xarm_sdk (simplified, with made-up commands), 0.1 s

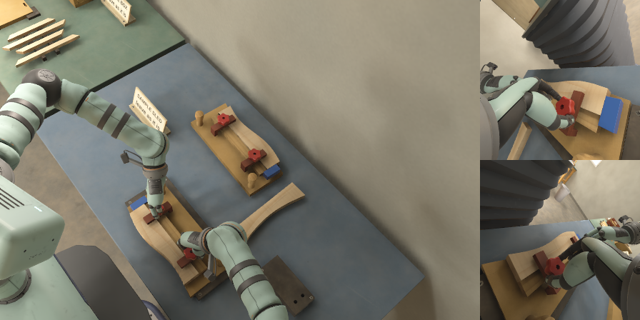R 342 -8 893, 0 -1 -100, -34 94 -1, 20, tips 13 17 105, 12 63 105, 5 37 53. L 345 154 893, 0 0 -100, 52 85 0, 20, tips 13 -17 104, 12 -63 105, 6 -37 53. Base. Camera 122 -372 2066, 37 36 -86, 76 -65 5
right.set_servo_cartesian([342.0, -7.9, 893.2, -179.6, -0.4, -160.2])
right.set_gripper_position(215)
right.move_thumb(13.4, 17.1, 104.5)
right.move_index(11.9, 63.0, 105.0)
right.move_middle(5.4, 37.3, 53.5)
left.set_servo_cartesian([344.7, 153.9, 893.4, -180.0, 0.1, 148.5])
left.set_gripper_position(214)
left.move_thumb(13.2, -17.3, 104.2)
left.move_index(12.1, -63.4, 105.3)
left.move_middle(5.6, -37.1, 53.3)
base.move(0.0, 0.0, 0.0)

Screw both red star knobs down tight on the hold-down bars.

right.set_servo_cartesian([342.0, -8.7, 892.4, -179.5, -0.3, -186.2])
right.set_gripper_position(58)
right.move_thumb(14.6, 37.3, 99.4)
right.move_index(14.9, 41.8, 99.3)
left.set_servo_cartesian([344.0, 152.5, 894.1, -179.8, -0.1, 118.9])
left.set_gripper_position(56)
left.move_thumb(14.6, -36.1, 99.2)
left.move_index(15.2, -41.9, 100.0)
left.move_middle(5.6, -37.0, 53.2)
base.move(0.1, -0.1, 0.0)
